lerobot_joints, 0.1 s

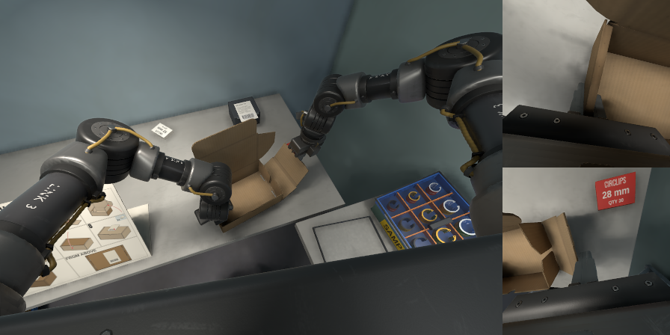R joints 86 30 -121 88 -50 -3 -54, 544 -247 107, 6 9 -99, 38 -92 -6, 0. L joints 69 -1 -123 94 -69 -40 32, 419 76 21, 31 12 -94, 37 -93 0, 9. Torso joints 894. Base. Head -9 57. Camera 117 -11 757, 53 -8 -84, -15 -99 0
{"right_j1.pos": 85.9, "right_j2.pos": 30.1, "right_j3.pos": -121.3, "right_j4.pos": 88.3, "right_j5.pos": -50.4, "right_j6.pos": -2.7, "right_j7.pos": -53.8, "right_grip.pos": 0, "left_j1.pos": 69.4, "left_j2.pos": -0.6, "left_j3.pos": -122.9, "left_j4.pos": 94.2, "left_j5.pos": -69.5, "left_j6.pos": -39.6, "left_j7.pos": 31.5, "left_grip.pos": 9, "t1.pos": 894.4, "forward.pos": 0.0, "left.pos": 0.0, "turn_left.pos": 0.0, "pan.pos": -8.6, "tilt.pos": 57.3}

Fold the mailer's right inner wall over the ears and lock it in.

{"right_j1.pos": 84.5, "right_j2.pos": 32.4, "right_j3.pos": -118.7, "right_j4.pos": 90.5, "right_j5.pos": -46.7, "right_j6.pos": -0.1, "right_j7.pos": -55.3, "right_grip.pos": 33, "left_j1.pos": 68.9, "left_j2.pos": -1.2, "left_j3.pos": -124.0, "left_j4.pos": 93.8, "left_j5.pos": -70.0, "left_j6.pos": -41.5, "left_j7.pos": 32.3, "left_grip.pos": 8, "t1.pos": 893.8, "forward.pos": 0.0, "left.pos": 0.0, "turn_left.pos": 0.0, "pan.pos": -8.6, "tilt.pos": 57.3}
